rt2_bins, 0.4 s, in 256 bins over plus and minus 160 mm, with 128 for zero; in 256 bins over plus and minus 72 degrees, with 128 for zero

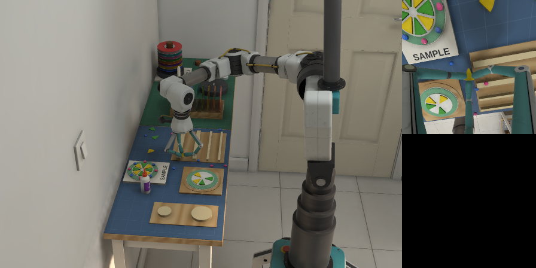R 531 -79 777, 0 -1 -100, -56 -83 1, 12, tips 0 -12 166, 11 7 167, -11 6 167. Base. Camera 109 1666 2099, 16 -81 -56, -98 -20 0

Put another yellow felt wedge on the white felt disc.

0 83 172 127 129 128 100 255 128 128 128 128 128 128 128 128 128 128 128 128
